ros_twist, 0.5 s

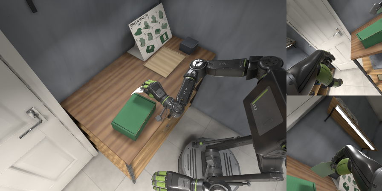R 627 -144 1063, 69 -51 -52, 41 -31 86, 0, tips 15 39 124, 21 51 125, 3 52 126, -13 54 121, -28 49 109. L 478 286 1015, 41 -3 -91, -91 10 -41, 70, tips 15 -5 124, 21 -89 126, 4 -89 125, -12 -90 121, -27 -89 109. Base. Camera 553 398 1770, 8 -57 -82, -99 -14 0

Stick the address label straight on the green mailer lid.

right_twist: {linear: {x: 0.018, y: 0.161, z: 0.003}, angular: {x: -0.03, y: -0.06, z: -0.05}}
right_gripper: {position: 0.000}
right_thumb: {thumb_x: 0.000, thumb_y: 0.002, thumb_z: -0.002}
right_index: {index_x: 0.000, index_y: 0.000, index_z: 0.000}
right_middle: {middle_x: 0.000, middle_y: 0.000, middle_z: 0.000}
right_ring: {ring_x: 0.000, ring_y: 0.000, ring_z: 0.000}
right_little: {little_x: 0.000, little_y: 0.000, little_z: 0.000}
left_twist: {linear: {x: 0.000, y: 0.002, z: 0.000}, angular: {x: 0.00, y: 0.00, z: 0.00}}
left_gripper: {position: 0.070}
left_thumb: {thumb_x: 0.000, thumb_y: 0.000, thumb_z: 0.000}
left_index: {index_x: 0.000, index_y: 0.000, index_z: 0.000}
left_middle: {middle_x: 0.000, middle_y: 0.000, middle_z: 0.000}
left_ring: {ring_x: 0.000, ring_y: 0.000, ring_z: 0.000}
left_little: {little_x: 0.000, little_y: 0.000, little_z: 0.000}
cmd_vel: {linear: {x: 0.000, y: 0.000}, angular: {z: 0.000}}
